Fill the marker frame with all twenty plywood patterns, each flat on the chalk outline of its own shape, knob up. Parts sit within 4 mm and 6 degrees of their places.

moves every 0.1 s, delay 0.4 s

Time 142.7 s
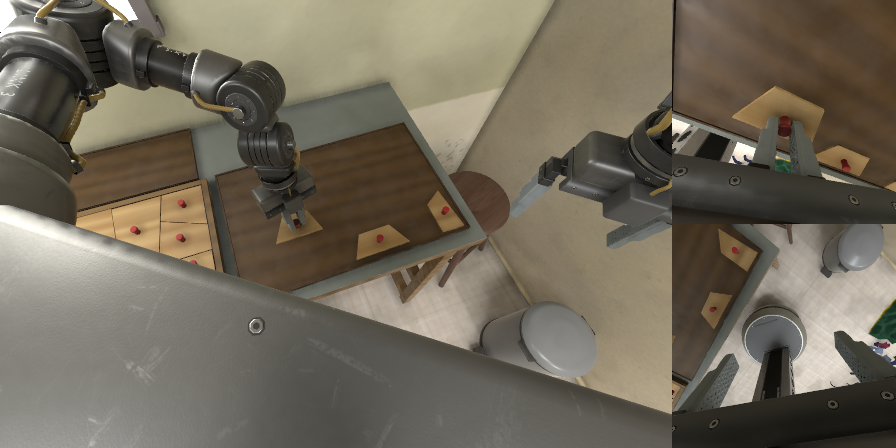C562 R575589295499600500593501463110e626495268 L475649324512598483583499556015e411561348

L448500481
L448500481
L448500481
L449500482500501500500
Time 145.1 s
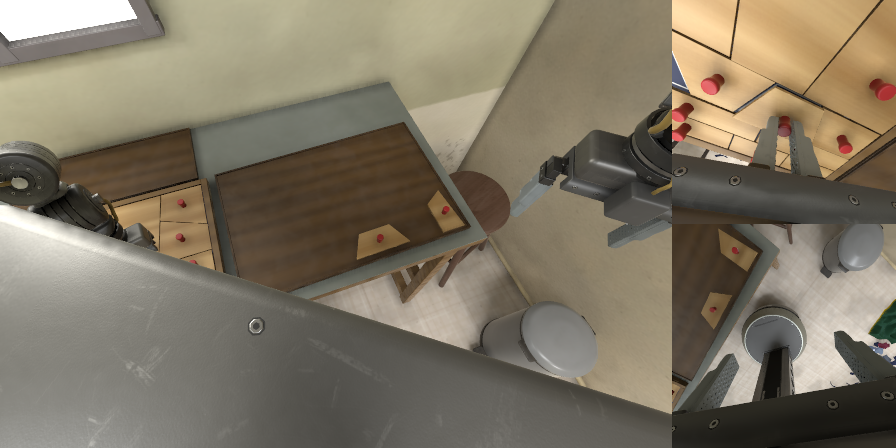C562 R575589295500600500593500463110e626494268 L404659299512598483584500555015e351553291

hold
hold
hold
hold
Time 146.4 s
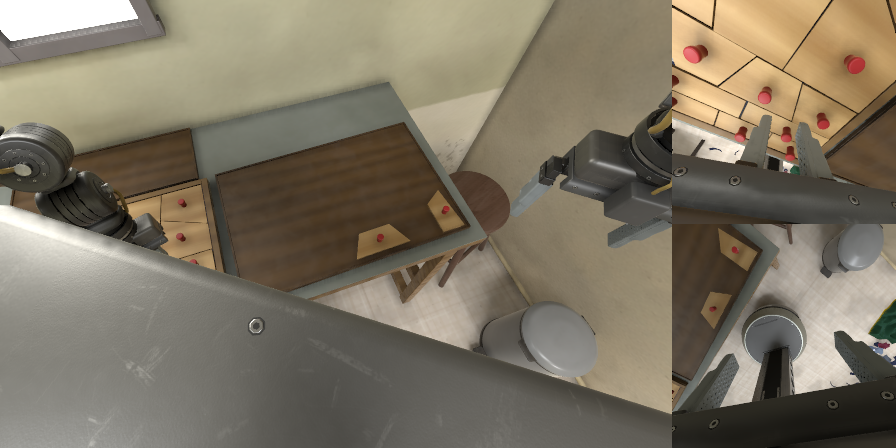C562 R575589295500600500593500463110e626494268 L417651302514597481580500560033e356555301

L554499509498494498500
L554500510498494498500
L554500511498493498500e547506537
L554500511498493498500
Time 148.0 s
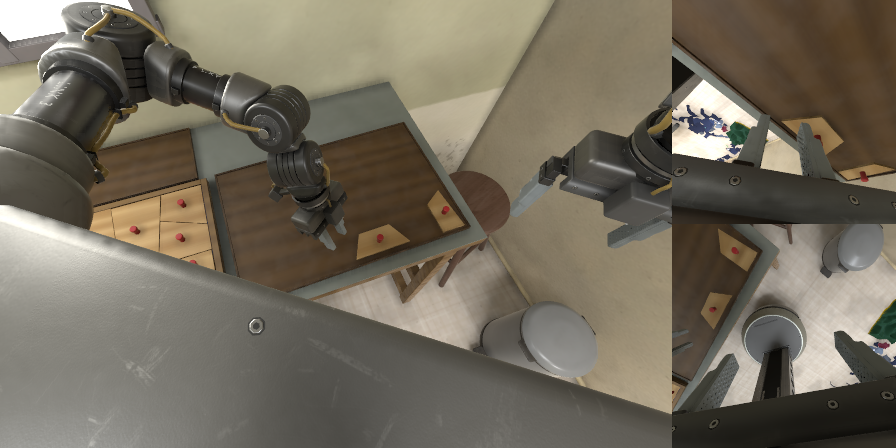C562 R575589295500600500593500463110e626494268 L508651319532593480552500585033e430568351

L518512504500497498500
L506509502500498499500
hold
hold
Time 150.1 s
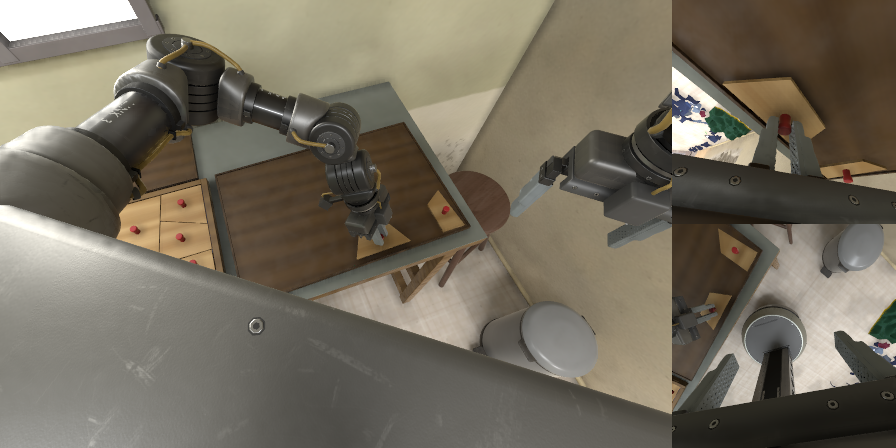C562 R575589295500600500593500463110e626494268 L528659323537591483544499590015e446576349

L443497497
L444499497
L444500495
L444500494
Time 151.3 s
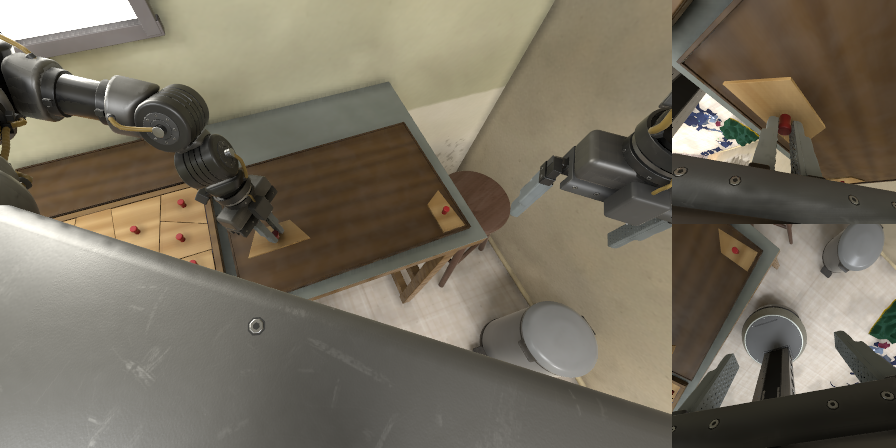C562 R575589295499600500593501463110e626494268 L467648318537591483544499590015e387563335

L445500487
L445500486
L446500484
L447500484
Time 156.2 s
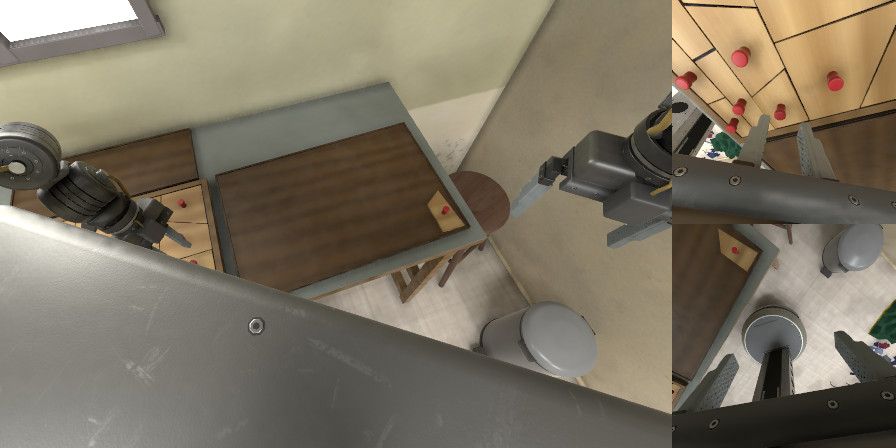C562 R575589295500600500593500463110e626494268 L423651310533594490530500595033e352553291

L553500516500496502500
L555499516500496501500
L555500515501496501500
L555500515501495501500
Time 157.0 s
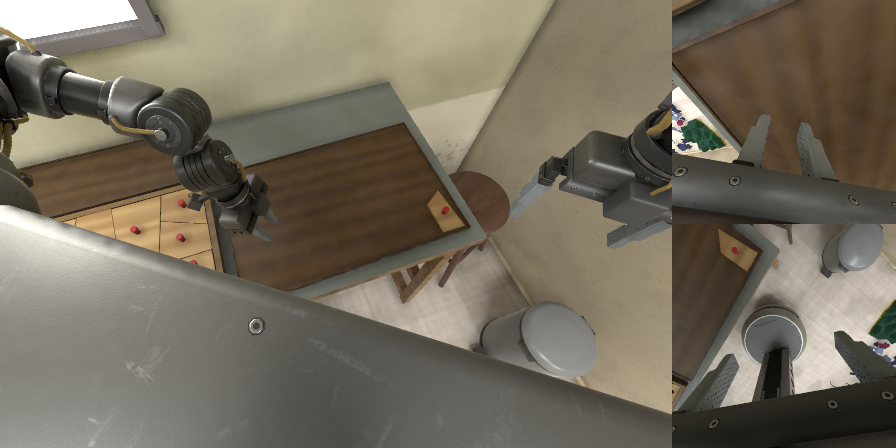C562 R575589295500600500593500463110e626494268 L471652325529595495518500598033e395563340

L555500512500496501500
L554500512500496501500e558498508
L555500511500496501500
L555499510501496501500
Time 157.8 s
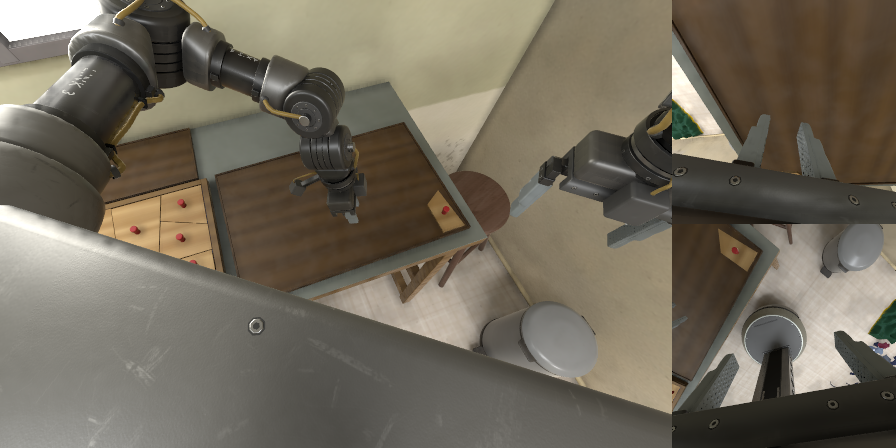C562 R575589295500600500593500463110e626494268 L518651336526597498506500600033e445562352

L556500507501496501500
L556500507501496501500
L554502506500496501500
L549505505500496501500
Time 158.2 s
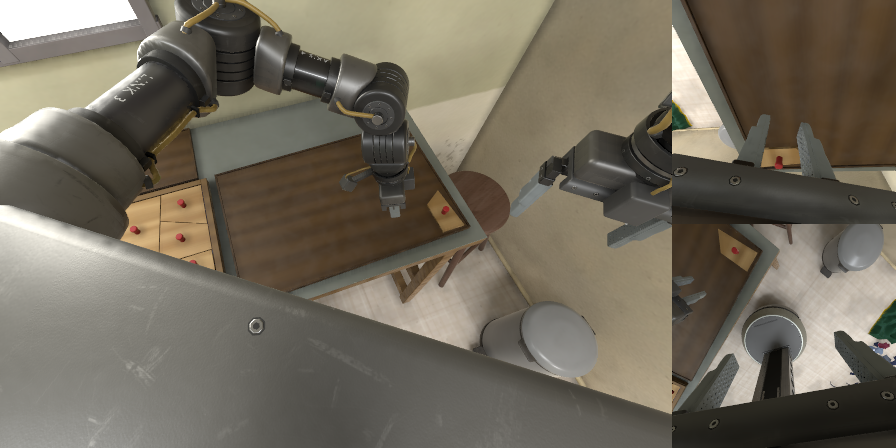C562 R575589295500600500593500463110e626494268 L541652339523597499501501600033e469563348

L535510504501497501500
L519512503
L507509502
hold
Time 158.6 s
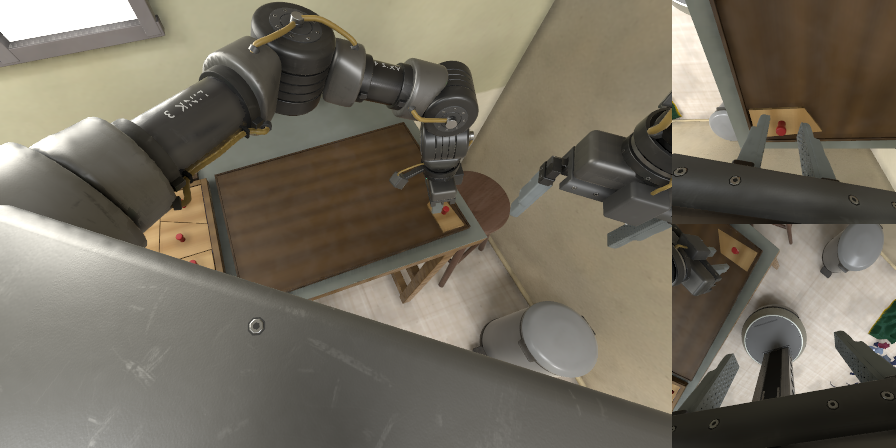C562 R575589295500600500593500463110e626494268 L564653342521598500495501600033e492564337

hold
hold
L500508500500499500500
L499516500500499500494
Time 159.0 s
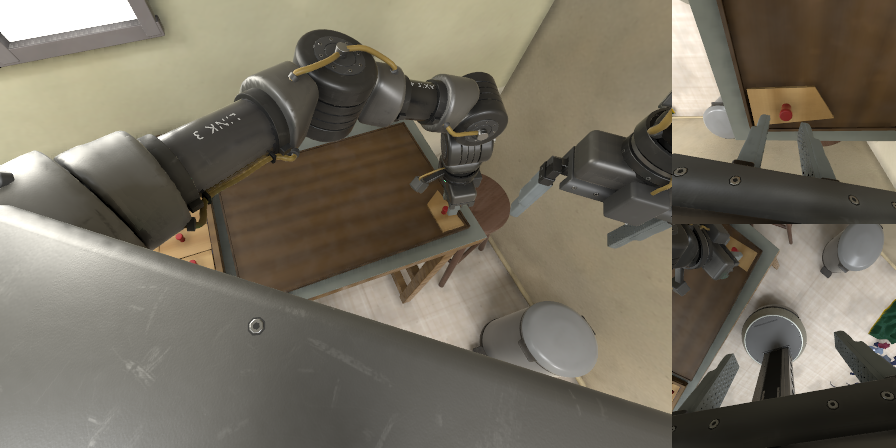C562 R575589295500600500593500463110e626494268 L569656342520598501494500600033e499566331

L499518500
L499514501500500500478
L500508500
hold
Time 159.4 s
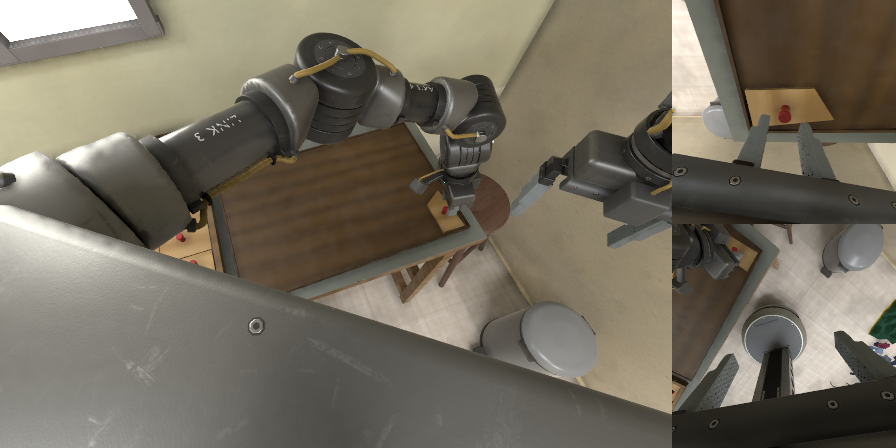C562 R575589295500600500593501463110e626494268 L569658342520598501493500600033e499567331

hold
L500503500500500500494
hold
hold
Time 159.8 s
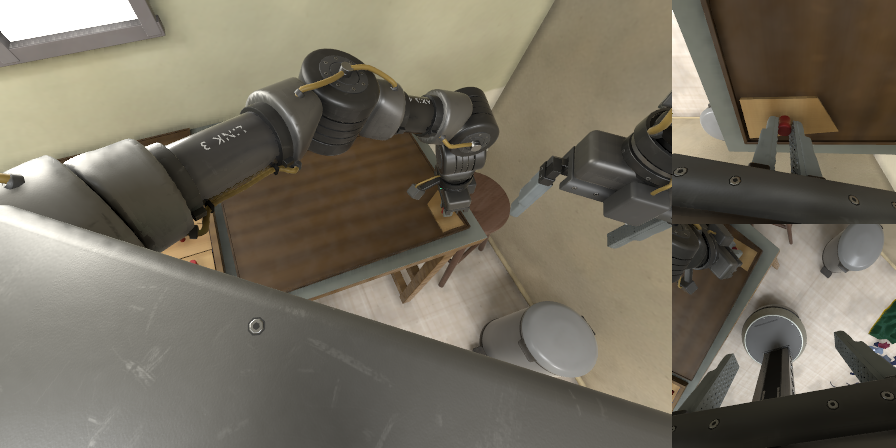C562 R575589295500600500593501463110e626494268 L569662343521598501493500600014e500570330

L499491500
L497479499
L485469500e479475521
L469467498
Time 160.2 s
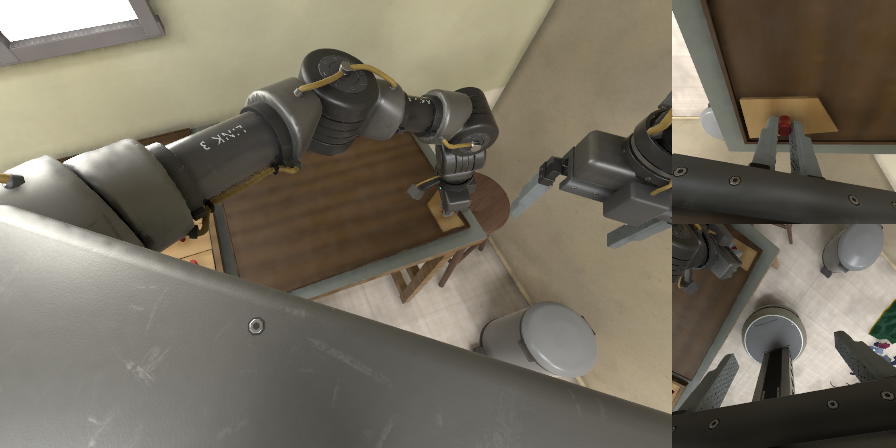C562 R575589295500600500593500463110e626494268 L569662343521598502493500600014e500570330

L453476498
L445489497
L441497497
L440500496e444498521
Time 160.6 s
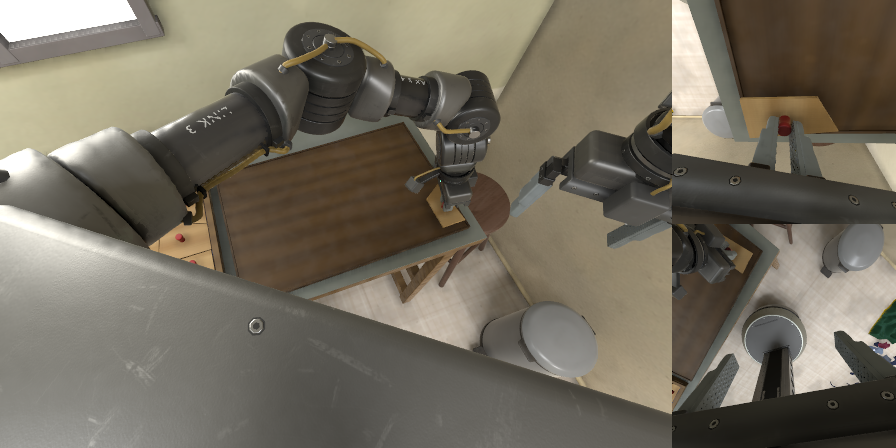C562 R575589295499600500593501463110e625494268 L563652342521598502492499600014e491562338

L440500494
L442500494
L441500494
L440500494
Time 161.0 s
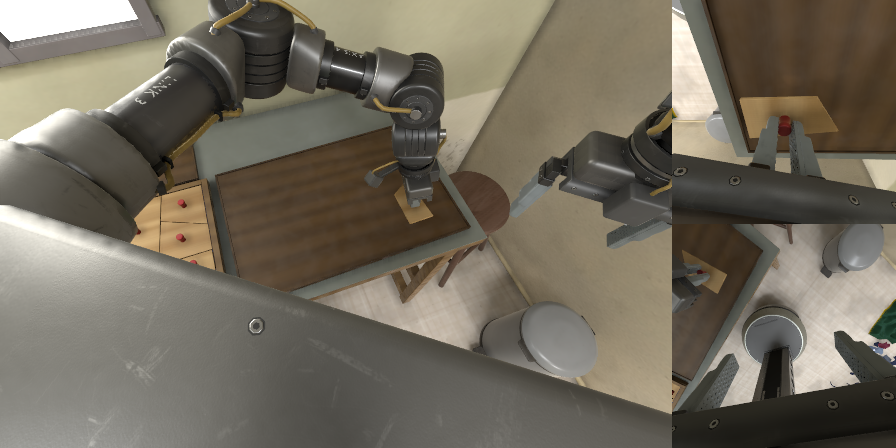C562 R575589295499600500593501463110e626494268 L540649341521598502493500600014e468561348

L441500493e446497502
L441501493e444496499
L443500492e445498495
L442500492e443499491
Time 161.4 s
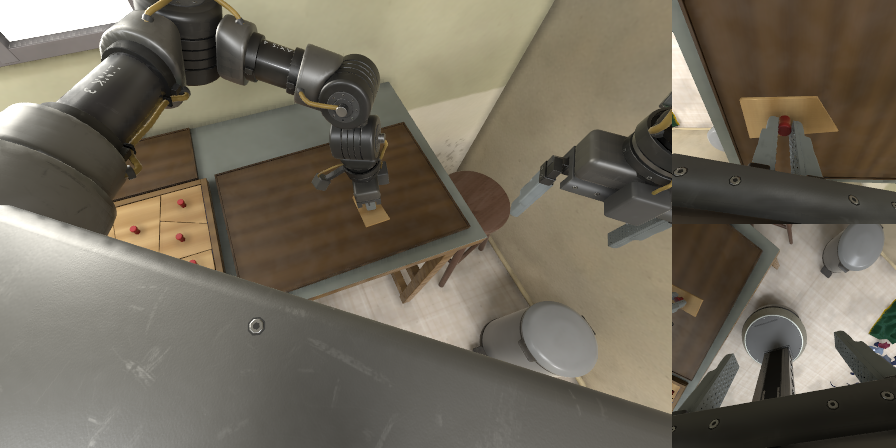C562 R575589295499600500593501463110e626494268 L518648339521598502493500600014e451561352

L443500491e443499487
L443500491500501500500e440497483
L443500491
L442500490
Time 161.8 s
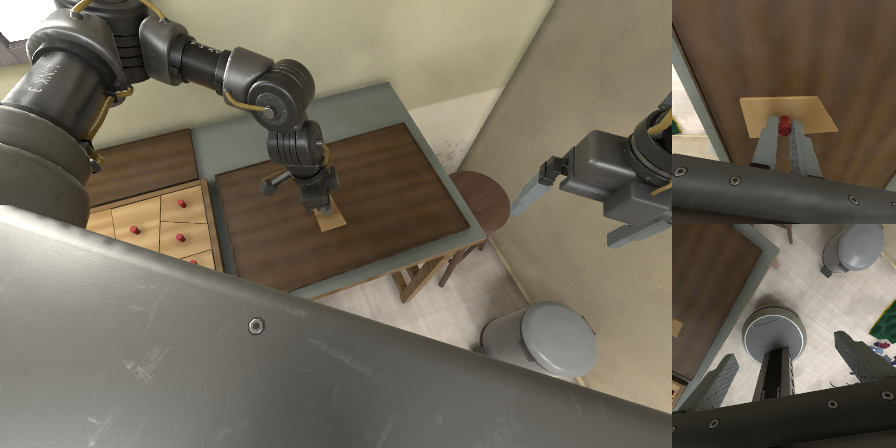C562 R575589295499600500593501463110e626494268 L491649336521598502493500600014e421560351

L443500490
L444500489
L442500489
L443500489
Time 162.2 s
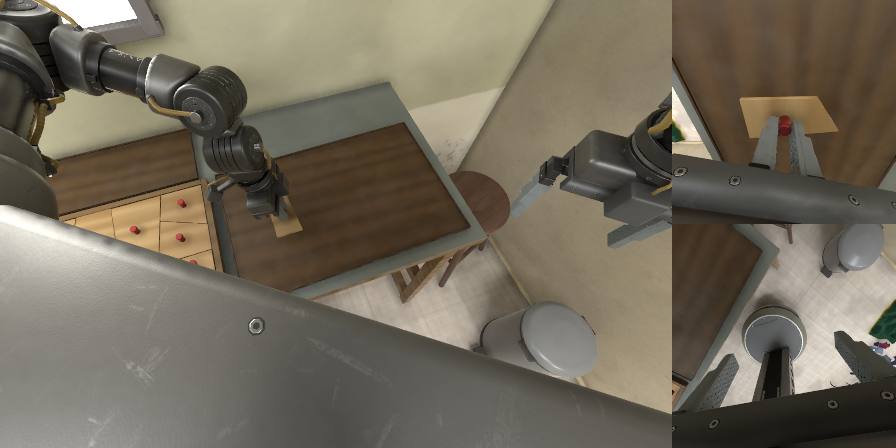C562 R575589295499600500593501463110e626494268 L466648332521598502493500600014e396559341

L444500488
L444500487
L444500487
L444500487
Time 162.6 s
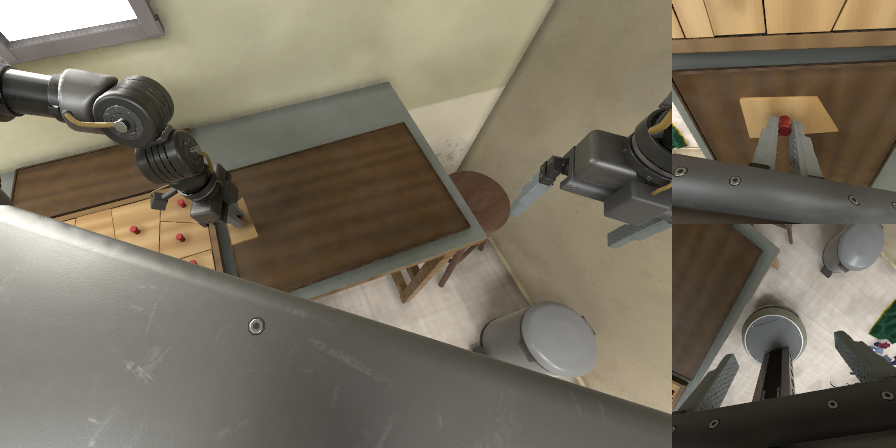C562 R575589295499600500593501463110e626494268 L445648328521598502494500600014e377558328

L443499487
L443499486
Re500499500 L444500485e484492445
L444500485e488494449
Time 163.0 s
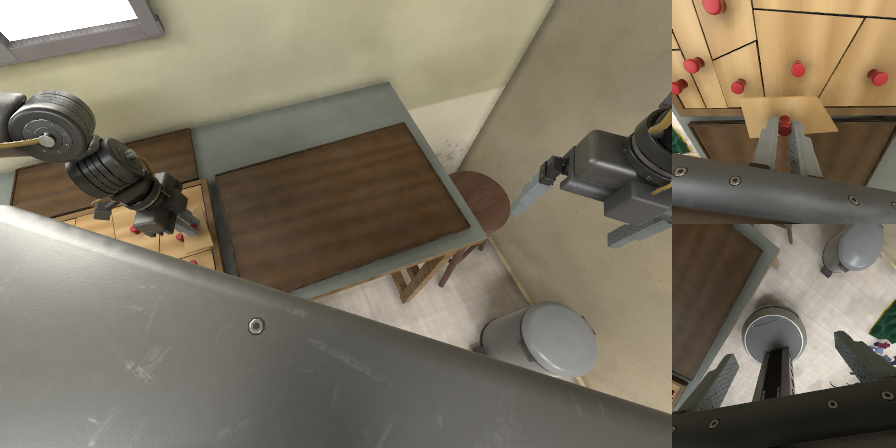C562 R575589295499600500593501463110e626494268 L422648323521598502494500600014e358555304

L445500485e493493453
L444500484e496493459
L444500484e498494464
L445500484e499493470
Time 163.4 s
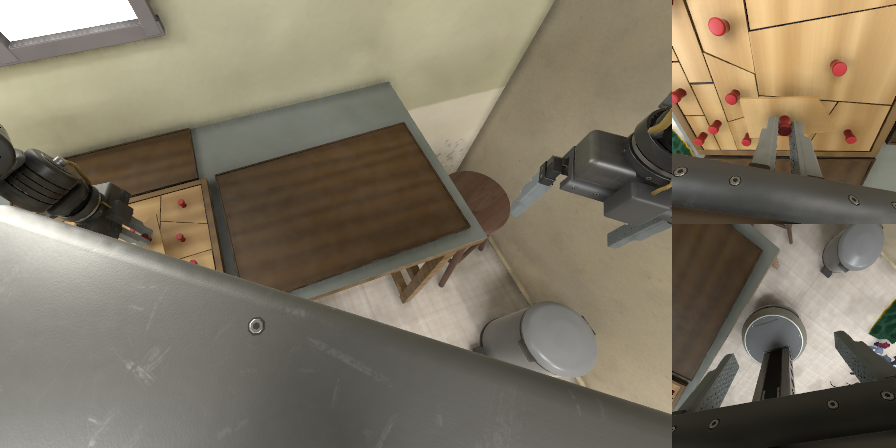C562 R575589295499600500593501463110e626494268 L395648317521598502494500600014e347550274

L445500482e501492477
L445500482e501494481
L444499482e501493487
L446500482e501495493
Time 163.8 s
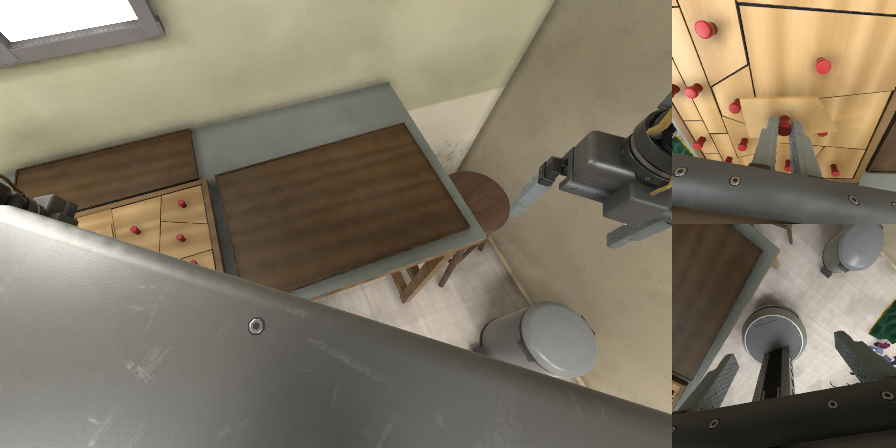C562 R575589295500600500593501463110e626494268 L374649311521598502494500600014e346548261

L446500482e501497499
L447502482
L450509482
L457517484
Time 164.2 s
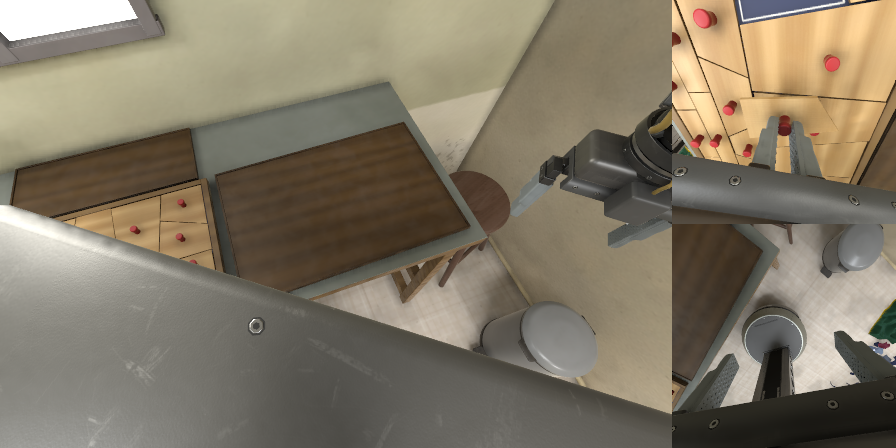C562 R575589295500600500593501463110e626494268 L348648302522598502494500600014e346544253

L474521491
L490521497500501501500
L499514500
hold
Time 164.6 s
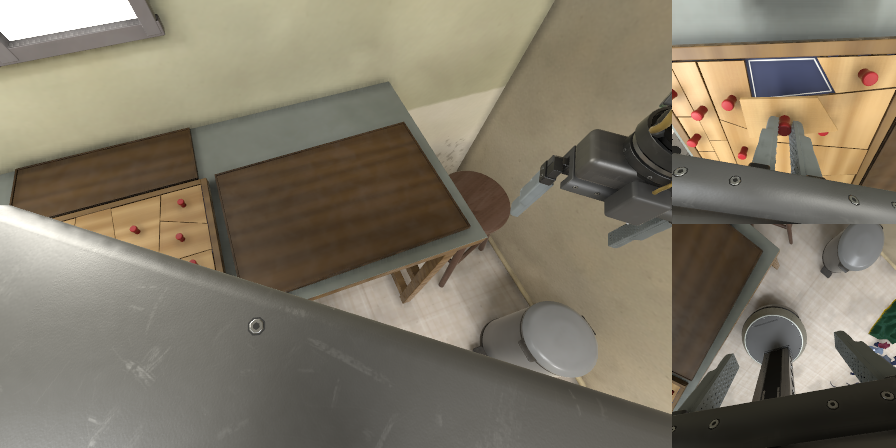C562 R575589295499600500593501463110e626494268 L327651295522598502493500600014e346544257

hold
hold
L501501500
L501503500
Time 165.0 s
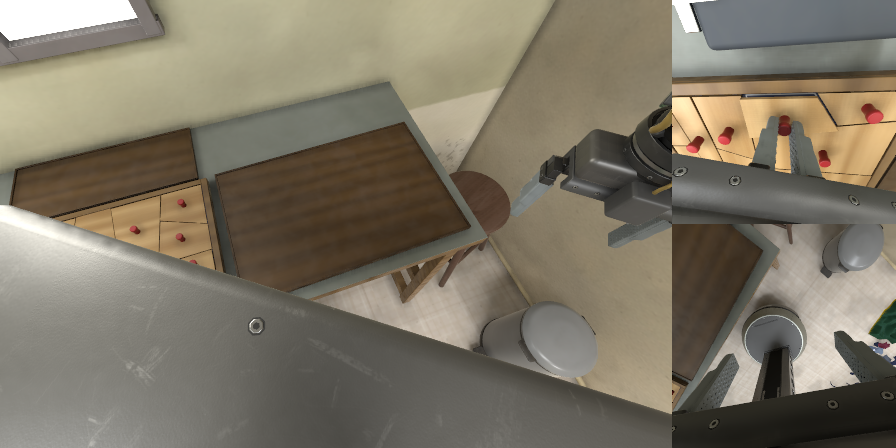C562 R575589295500600500593500463110e626494267 L325658294521598501494500600014e346547260

L501505500
L500505500
L500504501
L500503500500500500511
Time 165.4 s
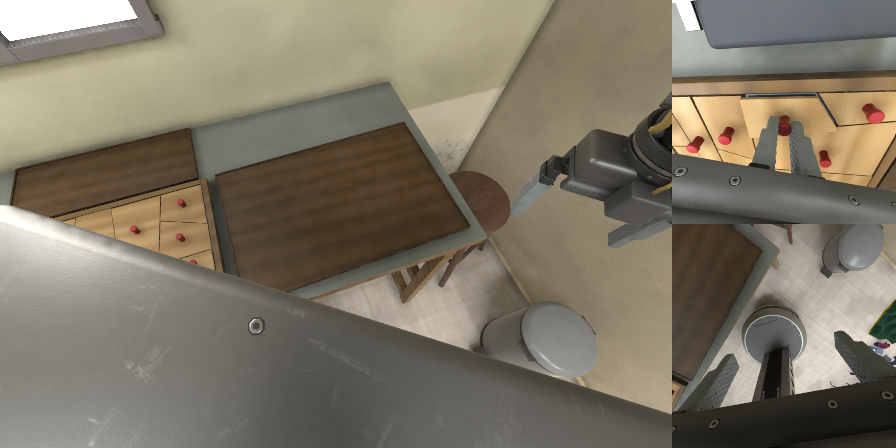C562 R575589295500600500593500463110e626494268 L325658294521598501494500600014e346548260

hold
hold
hold
hold
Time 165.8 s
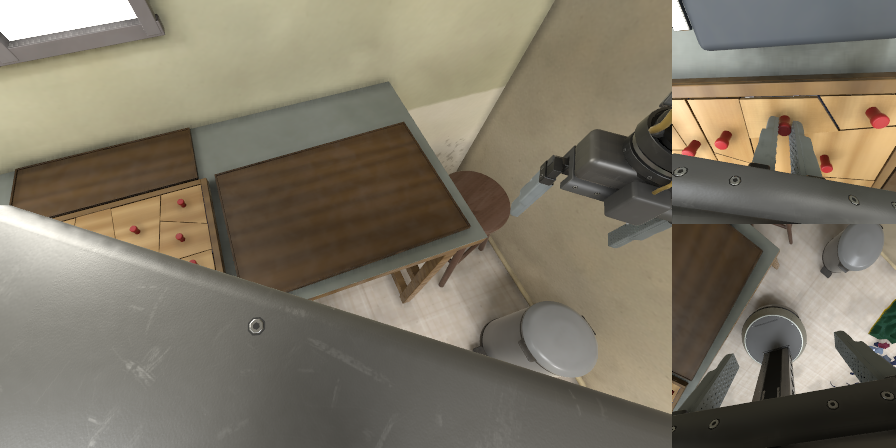C562 R575589295500600500593500463110e626494268 L325660294521598501494500600014e346549261

hold
L500492500
L500482500
L500469499
L501460499499500500540e501482485
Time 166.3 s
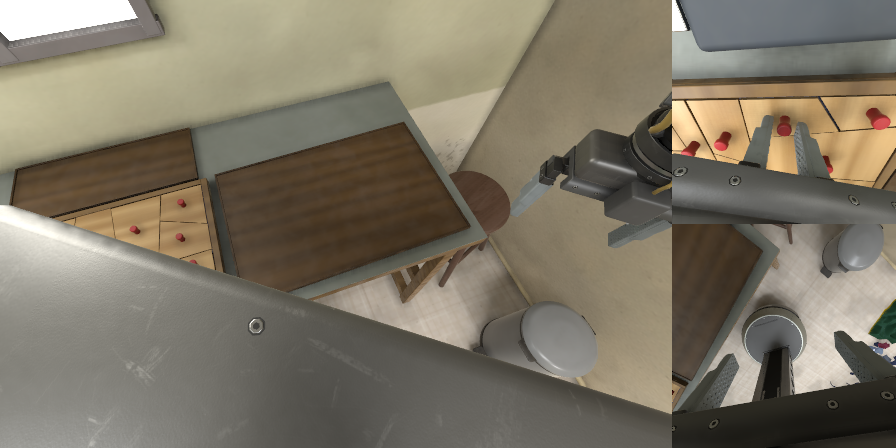C562 R575589295500600500593500463110e626494268 L325660294521598501494500600025e346549261

L501454500499500500540
L501453501500500500540
L501456500500500499540
L501460500500500499540
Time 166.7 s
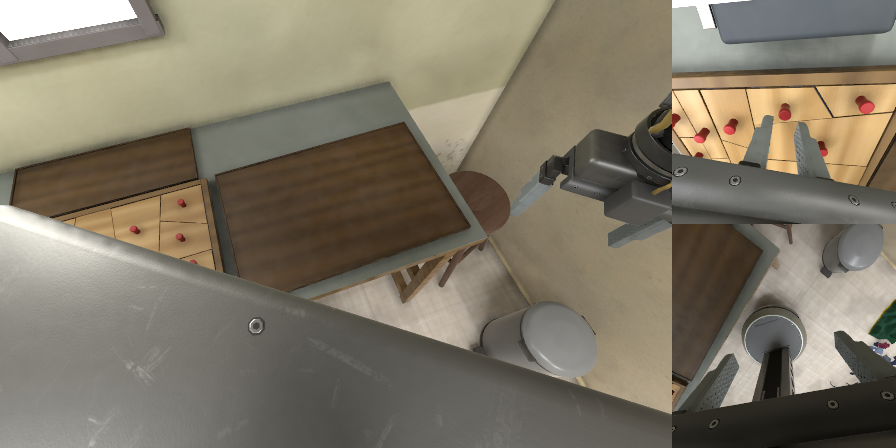C562 R575589295500600500593500463110e626494268 L325648294520598501494500600025e346543256

L500470500500500499540
L500480500500500500530
L500490500
hold
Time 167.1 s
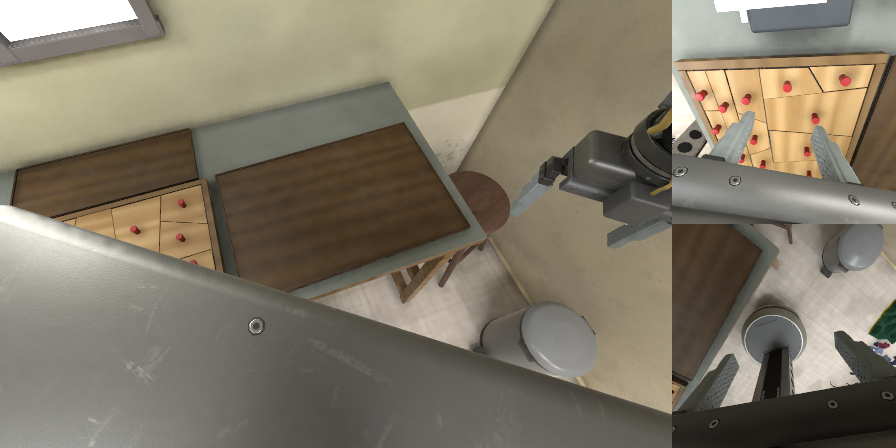C562 R575589295500600500593500463110e626494268 L325630294520598501494500600079e347533251

hold
hold
hold
hold
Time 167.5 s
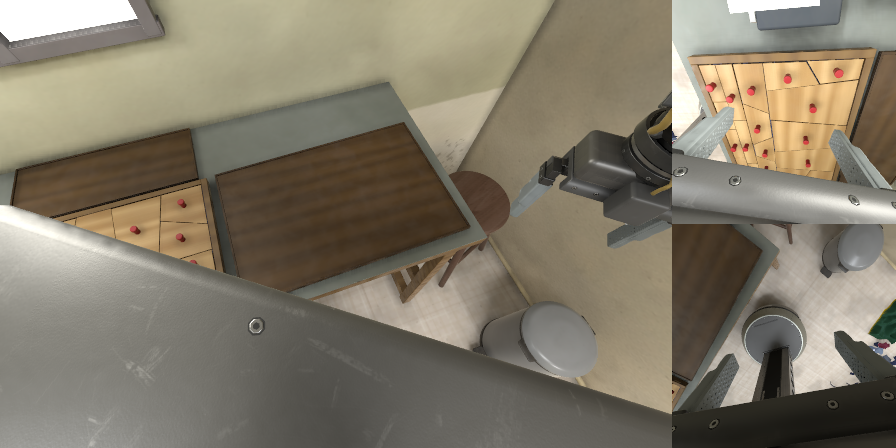C562 R575589295500600500593500463110e626494268 L325624294520598501494500600109e348530250

hold
hold
hold
hold
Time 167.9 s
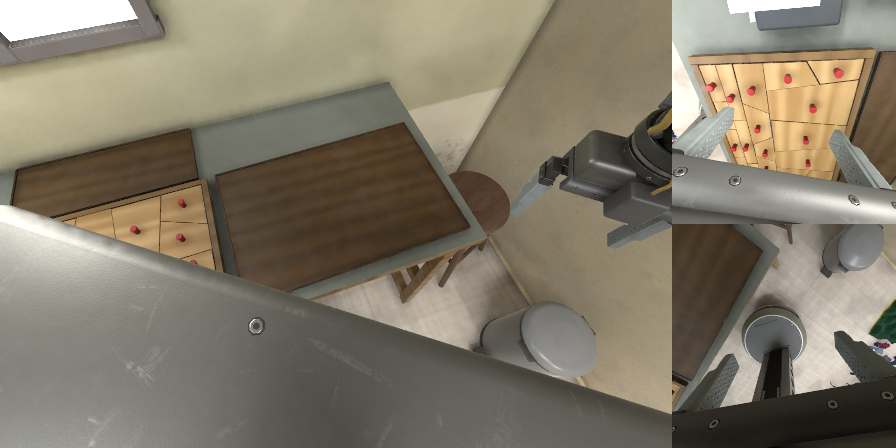C562 R575589295500600500593500463110e626494268 L325625294520598501494500600109e348530250

hold
hold
hold
hold
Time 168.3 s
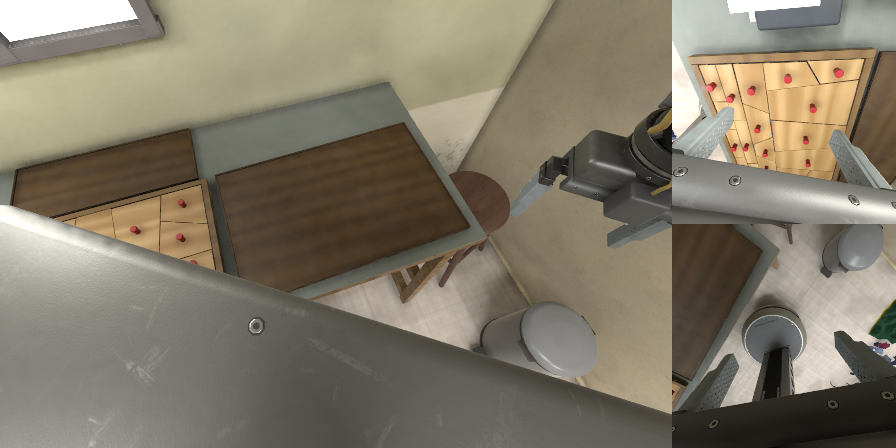C562 R575589295500600500593500463110e626494268 L325625294520598501494500600109e348530250

done
